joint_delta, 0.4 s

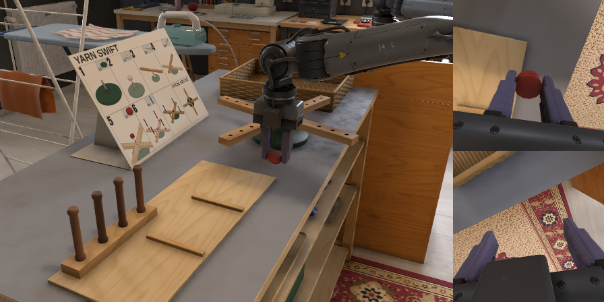R joints -13 -9 33 110 -9 -94 -24, 299 -400 145, 0 0 -100, 0 -100 0, 94. L joints -34 -4 9 113 -8 -79 103, 221 278 85, 0 0 -100, -97 -25 0, 35. Torso joints 650. Base. Camera -276 1023 503, 59 -69 -42, -76 -65 0

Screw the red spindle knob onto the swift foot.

R501500501500500500500500 L612606240474705423732490 B500500500
